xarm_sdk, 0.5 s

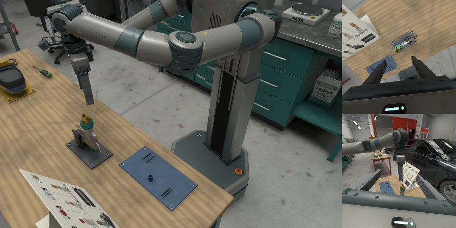R 670 -161 464, 22 96 -19, 96 -25 -15, 128. L 722 41 329, 0 0 -100, -16 -99 0, 90. Base. Camera 921 822 889, -44 -61 -66, -82 58 1
right.set_servo_cartesian([670.0, -161.1, 464.1, -141.4, -75.7, 37.8])
right.set_gripper_position(850)
left.set_servo_cartesian([722.4, 41.5, 328.9, -180.0, 0.1, -9.1])
left.set_gripper_position(598)
base.move(0.0, 0.0, 0.0)

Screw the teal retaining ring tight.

finish()
